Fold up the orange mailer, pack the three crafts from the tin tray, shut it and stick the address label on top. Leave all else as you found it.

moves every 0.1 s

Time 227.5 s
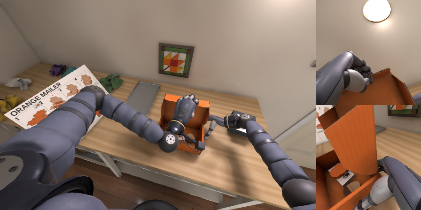C547 R554650348432567471461500592096t515488623i522604625m504606625r487606621l472604602e595602264 L539602349553550568484585449000t515458623i520446624m503444624r488444621l473445609e439579336

Ri499499500 L499495499490500503500t501491496i500505498m501503499r500501500
L500497500494500502500t500501500i500499500m500499500r500499500l500499500
Ri499500500 L500499500496500501500t500502500i499498500m500497500r500498500l500497500
Ri499499500 L500499500497500501500t500503500i500497500m499496500r500496500l499496500
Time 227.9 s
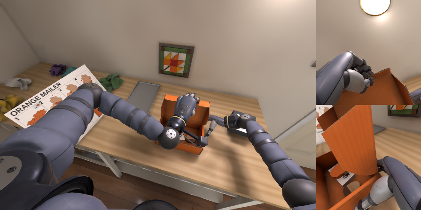C547 R554650348432567471461500592096t515488623i521604624m504606625r487606621l472604602e595603263 L539601349552558563482579442003t515461623i521444625m503442624r487442622l473443609e438577337

Ri500501500 L500498500496500501500t500503500i500496500m500496500r500495500l499495500
L500497499495500501500t500514501i500486501m500488501r500490500l500489500
L498494494494500502500t500522501i500475500m501484501r500486500l500481501
L497490489492500502500t500525501i499472499m501479501r500482500l500477501
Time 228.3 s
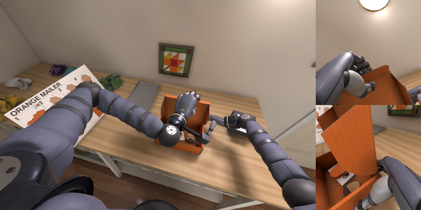C547 R554650348432567471461500592096t515488623i521605624m504606625r487606621l472604602e595603263 L539599347550564558480574435036t515478624i521425625m503428625r487429622l472426610e437575337

L496487487490500503500i500485499l500485500e501489503
L497485489488500504500i500496500m500491500r500489500l501491499e501485504
R500499500 L501481503486500504500m500497500e499480504
Ri500501500 L505477518485500505500i500501501
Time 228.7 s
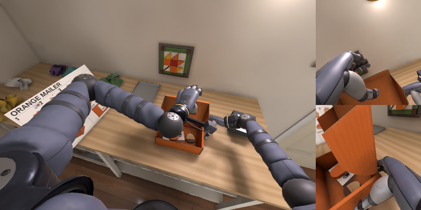C547 R554650348432567471461500592096t515488623i521605624m504606625r487606621l472604602e595603264 L538593345546577544476559423059t515490624i521415625m504416625r487416622l473413609e437569339

L508476527486500505500
L508478528488500504500
L505486517492500502500
R500500500
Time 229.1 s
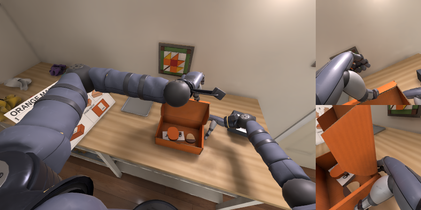C547 R554650348432567471461500592096t515488623i521605624m504606625r487606621l472604602e595603263 L541585354542585532474545415059t515490624i521415625m504416625r487415622l473413609e436561340

L500499500
hold
L500502502499500500500
L501513514494498502500
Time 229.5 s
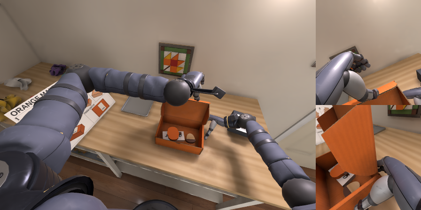C547 R554650348432567471461500592096t515488623i521605624m504606625r487606621l472604602e595603264 L541586355542586531474543414059t515490624i521415625m504416625r487415622l473413609e436561340

L501523523489497503500e500501500
R500500500500499500500 L499525509488498503500
L495524489489499503500
L493526473490500503500t500501500
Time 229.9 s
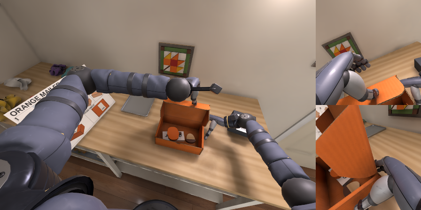C547 R554650348432567471460500592096t515488623i521605624m504606625r487606621l472604602e595602264 L540597355536592516474526407059t515489624i521415625m504416625r487415622l473413609e436562339

L491530466490500503500
R500500500500499500500 L491535467491500504500e502515497
L493539471493499506500t500502500e506514498
L495539476496499507500e510515498
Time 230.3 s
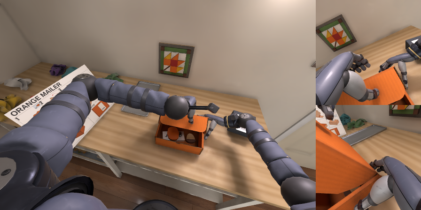C547 R554650348432567470460500591096t515488623i521605624m504606625r487606621l472604602e594602264 L536613341530595505474513404060t516491624i521416625m504416625r487415622l473413609e437569339

L497537481500499507500t499502500e513518497
L498533486505499506500e514517497
R500500500500499500500 L498529490509499505500t499499500e515516496
L499525494511499503500t499497500e514515496
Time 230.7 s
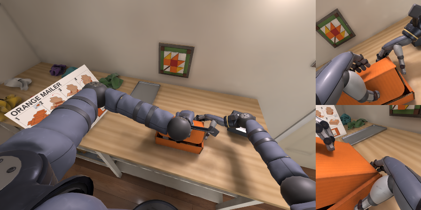C547 R554650348432567470459500591096t515488623i521606624m504606625r487606621l472604602e594602265 L534626335521597513474519405064t515495624i521416625m504416625r487415622l473413609e442576337

L500521497511499502500
L500513500507499501500t499494500
Ri501499501
Ri501498501 Lt500493501
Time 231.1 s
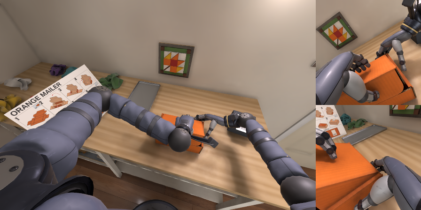C547 R554650348432567470459500591096t515488623i521608623m504606625r487606621l472604602e594602265 L534631334520596520474525407064t515494624i521416625m504416625r487415622l473413609e446580336

Lt500492501
hold
Ri501496502 L500498501500500500500t500492500
Ri501495502 L499495500499500501500t500492500
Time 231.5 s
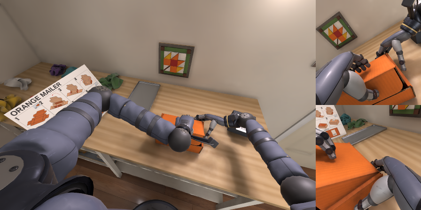C547 R554650348432567470459500591096t515488623i521608623m504606625r487606621l472604602e594602265 L534630333520596519474524407060t515491625i521416625m504416625r487415622l473413609e446580336

R499500499 L499494501499500501500t500493500
Ri501495502 L499495502499500500500
L500497505
Ri502494502 L501499508
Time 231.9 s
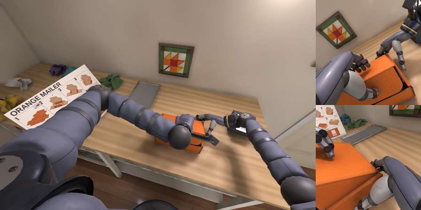C547 R554650348432567470459500591096t515488623i520607624m504606625r487606621l472604602e594602265 L534629334519597517474522406059t515490625i521416625m504416625r487415622l473413609e445579336

L502501508t500496499
L502502507502500500500
L501502506503500499500
Ri501494502 L500503504503500499500
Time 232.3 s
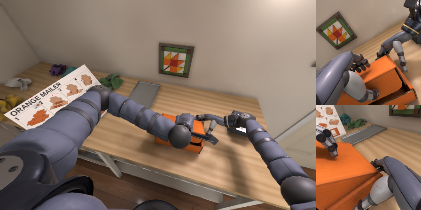C547 R554650348432567470459500591096t515488623i521607624m504606625r487606621l472604602e594602265 L534630335520596519473524407060t515491624i521416625m504416625r487415622l473413609e445579336

Ri501493502
hold
L501500504
Ri502493503
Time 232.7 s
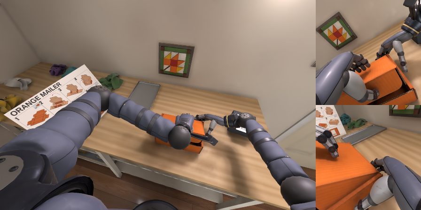C547 R554650348432567470459500591096t515488623i521607624m504606625r487606621l472604602e594602265 L534630335520596520473525407060t516491624i521416625m504416625r487415622l473413609e445580336

Lt499494501
Ri502492503
Lt499493501
L500500503502500499500
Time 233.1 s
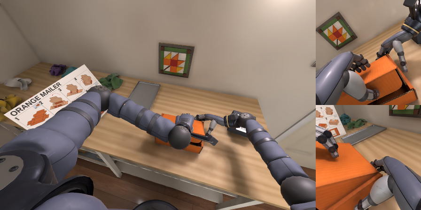C547 R554650348432567470459500591096t515488623i521606624m504606625r487606621l472604602e594602265 L534630335520596520473525407061t515492625i521416625m504416625r487415622l473413609e445580336

L500502501504500499500
Ri501492502 L500505500505500499500
L500509500505499500500e504504499
L500511501505499500500t499493499e506504498
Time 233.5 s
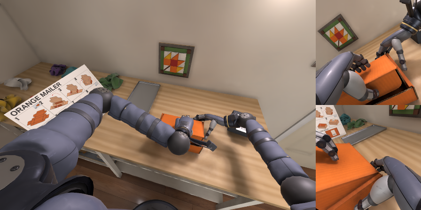C547 R554650348432567470459500591096t515488623i521606624m504606625r487606621l472604602e594602265 L534633334521595525474530408060t515491625i521416625m504416625r487415622l473413609e446581336

L500512502505499501500
L500511501
Ri502492502 L500507501499499502500
Ri502491502 L500504502494499502500
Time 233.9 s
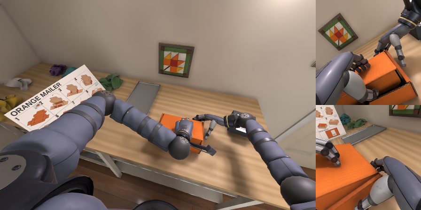C547 R554650348432567470459500591096t515488623i521605624m504606625r487606621l472604602e594602265 L534637334518595525474530408060t514490624i521416625m504415625r487415622l473413609e448584334

Ri502490503 L499502502491500503500t500494500
Ri502489503 L499503501489500503500
Ri502487504 L499504500488500503500t501493500m500503501
Ri502487503 L499505499488500503500e497495502
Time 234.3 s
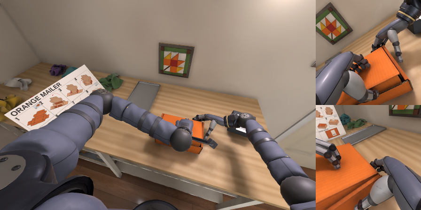C547 R554650348432567470460500591096t515488623i521603625m504606625r487606621l472604602e594602265 L534638332514598511472514405064t514492624i521416625m504412625r487415622l473413609e446583335

L499505498489499503500t501494500i500501500m500501501r500504500l500504500
L498505497490499502500t501490500i500504500m500503501
Ri501491502 L498505496t502483499i500507500m500505500
Ri500492502 L497506496497500501500t502479498i500509500m499507500
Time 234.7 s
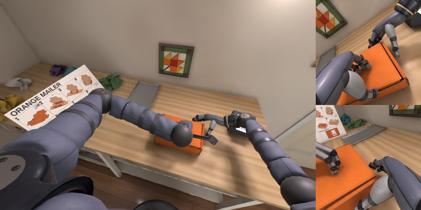C547 R554650348432567470459500591096t515488623i522598626m504606625r487606621l472604602e594602265 L533640330511599501473504404053t515485624i521421625m505413625r487419622l473417609e446582335

L497506497498500501500t501488499i500503500m499505500
L497505497t500493499i500504499m500506500l499498500
Ri499496500 L497505497t500496500i500502500m500505500r500506500l499506500
Ri499500500 L497504497498500500500t499513501i500493500m500500501r500497500l500498500
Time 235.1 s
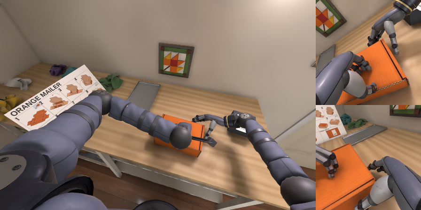C547 R554650348432567470459500591096t515488623i521592627m504606625r487606621l472604602e594602265 L532641329511599500473503404040t515476624i521425625m504417625r487422622l472420610e445583335

Ri499502499 L498504498498500500500t499515501i500490501m500499501r500495500l500496500
Ri500505499 Li500492500m499499501
Ri500510498 Lt500511500
Ri500511498 Lt500511500
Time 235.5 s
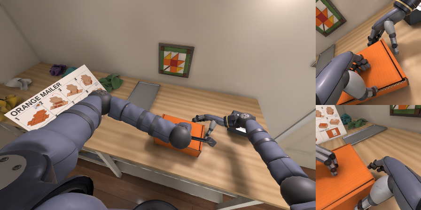C547 R554650348432567470459500591096t515488623i521601626m504606625r487606621l472604602e594602265 L531641329511599500473503404052t515484624i521416625m505417625r487415622l472413609e445583335

Lt500512500m499498501
Ri500503499 Lt501513500
Lt501514500
Lt501514500
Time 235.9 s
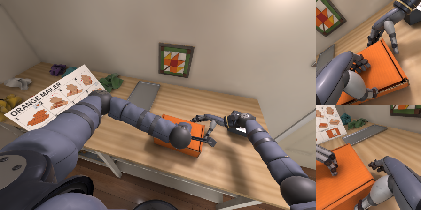C547 R554650348432567470459500591096t515488623i521605624m504606625r487606621l472604602e594602265 L531641329511599500473503404055t515487624i521416625m504418625r487415622l472413609e445583335

Lt501514500m499496502
Rt500503501i500499500m500499500r500499500l500499500 Lt501509500i500501500m499498502r500501500
R507499500500503500500t500507501i500495501m500495500r500495500l500497502 L496497496500502500500t500499500i500505500m500504501r500505500l500504500
R518496499500507500500t500507501i500494501m500494500r500494500l500497502 L491487492501505500500t500496500i500506500m500505501r500506500l500505500
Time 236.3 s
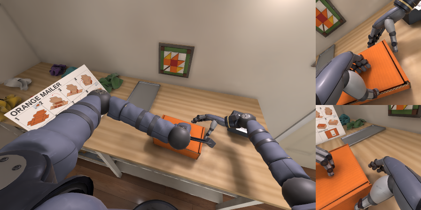C547 R556650348432567472462500592095t515493624i521602625m504603625r487603621l472603603e595602264 L530640327511599500471503404055t515489625i521419625m504420626r487418622l472416610e444583335

R528492497501510499500t500513501i500488501m500488500r500488500l500493504 L490481494502508499500t499489500i500512500m500512500r500512500l500511500e486485505
R534488494502510498500t500513500i500487500m500488500r500488500l500492504 L491482498502509499500t500489500i500512500m500512500r500512500l500511500
R536486491503510497500t500512500i500489500m500488500r500488500l500491504 L493489503501511500500t500489500i500511500m500506500r500511500l500510500
R534485491504511496500t500511500i500489500m500488500r500488500l500489503 L494494507500512500500t500497500m500504500l500504500
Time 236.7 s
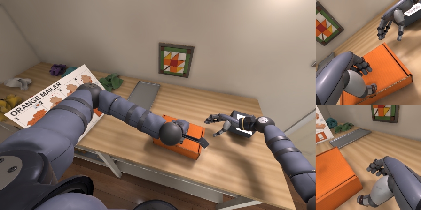C547 R571645346431571485477498597066t515507624i521588625m504589625r487588621l472593608e604602254 L526634327511599501456505410029t515476625i521432626m504432626r487432622l472429610e437577337

R528486490505511496500t500514500i500488500m500488500r500488500l500489502 L494496509499512499500t500497500l500503500
R520487490506510495500t500513500i500489500m500488500r500488500l500488501 L494496510499512499500t500493498i500504499m500504499
R514488490507510494500t500510500i500488500m500488500r500488500l500489500e519494469 L494496510500513500500t502478494i500511497m500507498
R510488489508510494500t500509500i500490500m500488500r500489500l500489500 L494497511500513500500t500495499i500502499m500501499
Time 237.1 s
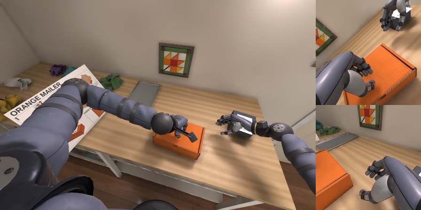C547 R580639342436577503492489599037t515521625i521573626m504574625r487573622l472577610e613600239 L524632331511599498440505420009t516463622i521440624m504437624r487433622l473430610e428572336

R509489487508511493500t500503499i500496499m500499499r500495500 L495497511499513500500t500505502i500496501m500498501
R507489487508512493500t500501500i500496500m500497500r500497500l500498500 L495497511499514500500t499511503m500496501
R506489487508512493500t500503499i500497500l500497500 L495497512500514499500e486485498
R504490486509512493500t501511498i500493499m500495500 L495498512500514499500e488483499
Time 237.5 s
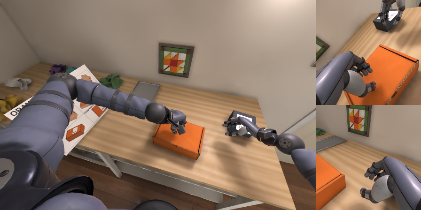C547 R583634337448582524508477597027t515526624i521567625m504569625r487568622l472571610e620596225 L522631337511599495425505435023t515473624i521434625m504434625r487433622l472430610e421566336

R503491487509512492500t500502500i500499500m500499500 L495497512499514500500e490484499
R503492487509511493500t501507499i500496499m500498499 L495498513499514500500e492485499
R503493489509511493500t500495501i500503501m499500500 L495498513500514500500
R503495490509512492500t500496501 L496498512500514500500
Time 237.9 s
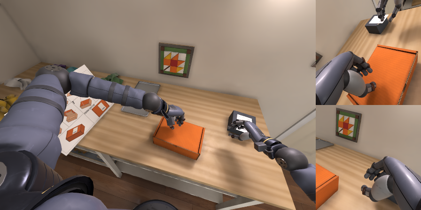C547 R585631332463582543521462590022t516530624i521565625m504568625r487568622l472570609e619598213 L520630342509599492412504452024t515473624i521434625m504434625r487433622l473430610e417559335

R505496491509513492500 L496498513499514499500
R508498492509513492500i500501500 L495498513499514499500
R509501494509512492500 L495497513500514500500
R510503496509510490500 L496498513500514500500
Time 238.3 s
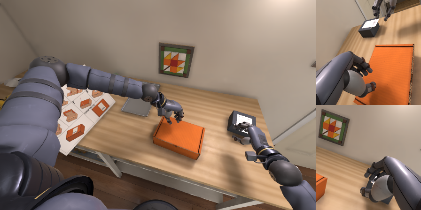C547 R588630330480579558530449581026t515526624i521567626m503568625r487568622l472570609e606612203 L518629347508599489405505469024t515473624i521434625m504434625r487433622l473430610e418552336

R512506498509510488500 L497498513500514500500
R513509499510511488500 L497498512500514500500
R513511501510511488500 L496498511500513500500
R513512502510510488500 L496499511499513500500
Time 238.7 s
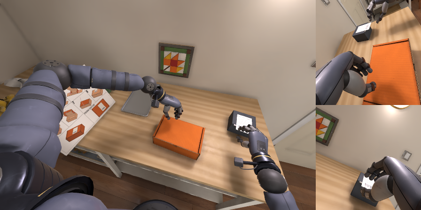C547 R596633330506570571531431565026t515526625i521567625m503568625r487568622l472570609e586624200 L516628353506599488400505492024t515473624i521434625m504434625r487433622l473430610e418555336

R513512502510510488500 L496499511499513500500
R514513503509510488500 L497499511500513500500
R513513503509509489500 L497498511500512499500
R511513503508509490500 L496498510500511499500e509504503
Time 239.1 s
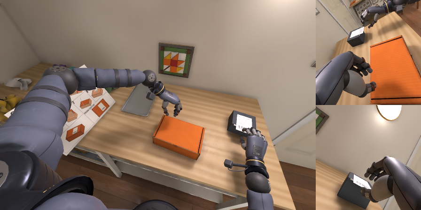C547 R602638331528556578525418551026t515526625i521567625m503568625r487568622l472570609e561633205 L515628358504599486401506511024t515473624i521434625m504434625r487433622l473430610e421560336

R509512503507508491500 L496498509500511500500
R508509503506506492500 L497498509500511500500
R506506501504504495500 L498499507500508500500
R503502500502502498500
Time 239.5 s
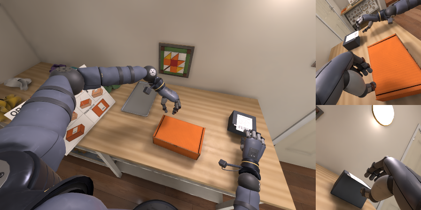C547 R606641331539547579521412543026t515526625i521567625m503568625r487568622l472570609e544634214 L514627361503599485403506524024t515473624i521434625m504434625r487433622l472430610e425562337

hold
hold
R501501502
R506505514e508501513
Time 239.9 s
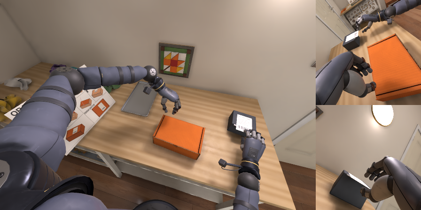C547 R606642333539547579521412542026t515526625i521567625m503568625r487568622l472570609e544634216 L514627361502599486403506524024t515473624i521434625m504434625r487433622l473430610e425562338

R511508524500501500500e514501523
R510507521e513500520
R507504512e508499511
R503501505e505499505
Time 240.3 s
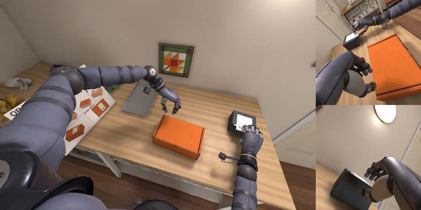C547 R610644340540547579521412542026t515526625i521567625m503568625r487568622l472570609e548634223 L514627361502599485403506524024t515473624i521434625m504434625r487433622l473430610e424562337

R501499502e504500502
hold
hold
hold
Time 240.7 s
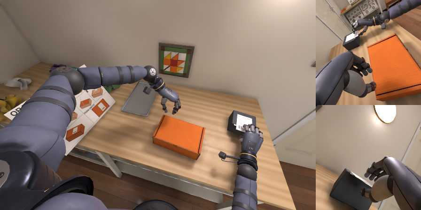C547 R610644341540547579521412542026t515526625i521567625m503568625r487568622l472570609e550634224 L514627361502599485403506524024t515473624i521434625m504434625r487433622l473430610e425562337

R500500500t500506500i500495500m501495500r500495500l500495500
hold
Ri500494500m500495500r500495500l500494500
Rt500505500i500494500m500495500r500495500l500494500
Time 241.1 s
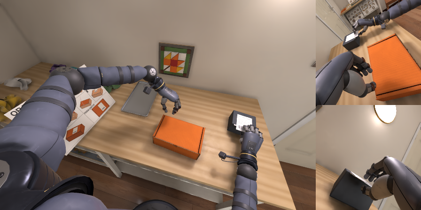C547 R610644341540547579521412542015t515532625i521561626m504562625r487563622l472564610e550634224 L514627361502599486403506524024t515473624i521434625m504434625r487433622l473430610e425562337

Rt500504500i500494500m500495500r500495500l500494500
Rt500505500i500494500m500495500r500495500l500494500
Rt500505500i500494500m500495500r500495500l501494500
Rt500505500i500494500m500495500r500495500l501494500
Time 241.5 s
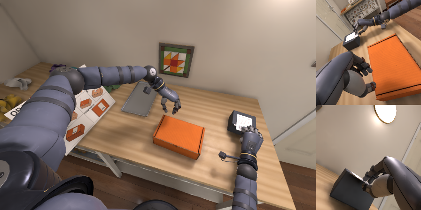C547 R610644341540547579521412542003t515537625i521555626m504556625r487556622l472556610e550634224 L514627361502599486403506524024t515473624i521434625m504434625r487433622l473430610e425562338

Rt500505500i500496500m500495500r500495500
Rt500504500i500496499m500499500r500494500l500496499
Rt500507497i499494497m500499499r500494500l500496500
Rt501513495i499491496m500498498
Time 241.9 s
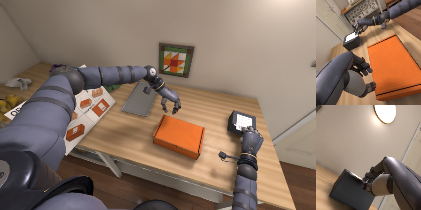C547 R610644341540547579521412542001t515538625i521553626m504554625r487551622l472551610e550634224 L514627361502599486403506524024t515473624i521434625m504434625r487433622l473430610e425562338

Rt501516494i499490496m500497498r501497499
Rr501496498
R500501500i499490497m500497499
R500499500t501513495i499489496
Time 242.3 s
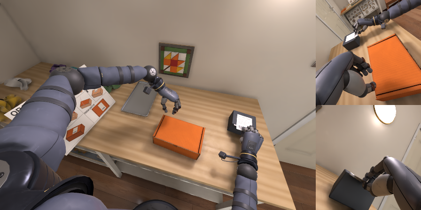C547 R610643341540546579520411542000t515540624i521553626m504553625r487551622l473550610e550634224 L514627361502599486403506524024t515473624i521434625m504434625r487433622l473430610e425562338

R500496499
R499492498i500490496
R499487497
R498481495
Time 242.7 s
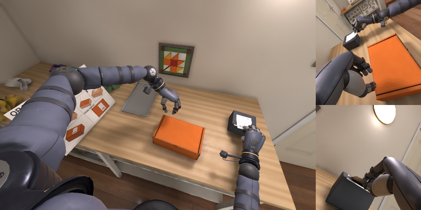C547 R610639340540547579521412542000t515541624i522551626m504553625r487548621l473550610e550634222 L514627361502599485403506524024t515473624i521434625m504434625r487433622l473430610e425562337

R497476494
R497473495
R498471496
R499469496
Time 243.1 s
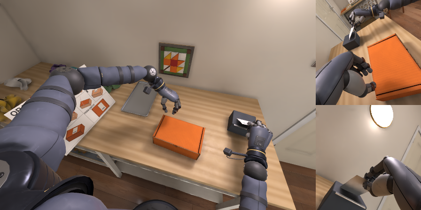C547 R609627338540547579521412542000t515542624i522551626m504554625r488547621l473550610e552634218 L514627361502599485403506524024t515473624i521434625m504434625r487433622l473430610e425562337

R498470497
R499472497t502511496i498492497m501496498
R499480498
R499491500
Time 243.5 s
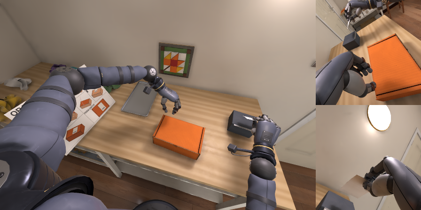C547 R608617337540547579521412542000t515542624i521552626m505554625r488547621l473550610e556634217 L514627361502599486403506524024t515473624i521434625m504434625r487433622l473430610e425562338

hold
hold
hold
hold
